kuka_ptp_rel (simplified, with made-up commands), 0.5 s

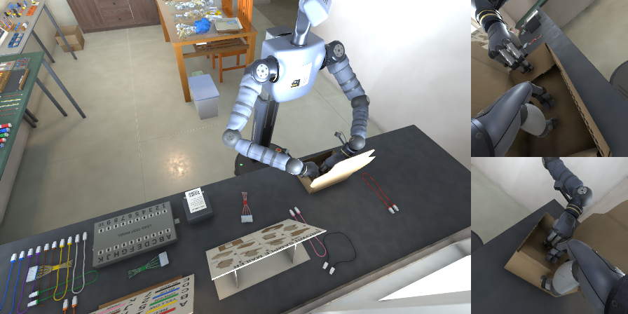R joints 39 43 -54 94 94 -59 -59, 478 -114 67, 2 18 -98, 6 98 18, 32, tips 15 25 123, 23 72 124, 6 73 123, -10 40 62, -21 40 56. L joints 42 28 -62 87 74 -60 -46, 478 34 17, 1 0 -100, -4 100 0, 24, tips 14 -28 124, 24 -67 125, 6 -67 125, -10 -40 66, -21 -39 59. Torso joints 728. Base. Camera 848 -732 1012, -54 28 -80, 44 90 2

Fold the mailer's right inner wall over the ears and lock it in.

R: PTP_REL {A1 4.36, A2 -0.23, A3 -5.11, A4 1.59, A5 -6.98, A6 -2.05, A7 7.81}
R: GRIP(9.8)
R: SET_thumb({thumb_x 0.2, thumb_y 11.1, thumb_z -2.1})
R: SET_index({index_x 0.0, index_y -9.8, index_z -1.3})
R: SET_middle({middle_x 0.0, middle_y -8.9, middle_z -0.8})
R: SET_ring({ring_x 0.2, ring_y 1.4, ring_z -2.1})
R: SET_little({little_x -0.7, little_y 0.6, little_z -1.2})
L: PTP_REL {A1 0.01, A2 0.01, A3 -0.02, A4 0.13, A5 -0.09, A6 -0.02, A7 0.15}
L: GRIP(21.5)
L: SET_thumb({thumb_x 1.4, thumb_y 2.5, thumb_z 1.2})
L: SET_index({index_x -0.2, index_y -1.0, index_z -0.3})
